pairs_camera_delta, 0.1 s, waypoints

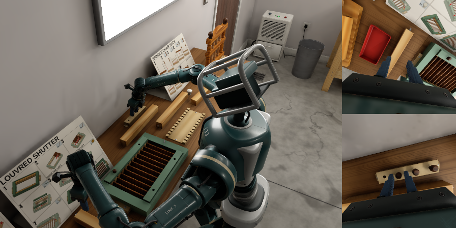R -212 -10 1638, -26 67 70, 46 -55 70, 28. L -291 309 1023, -3 78 63, 20 -61 77, 43. Base. Camera 1075, 3 -78 -63

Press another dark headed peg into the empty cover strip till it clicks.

R: position x=+0 y=+0 z=+0 rotation rx=+0.2 ry=+0.1 rz=+0.1 grip=-27 | L: position x=+0 y=+0 z=+0 rotation rx=-0.1 ry=-0.3 rz=-0.4 | base forward=-1 left=+0 turn_left=+0.0
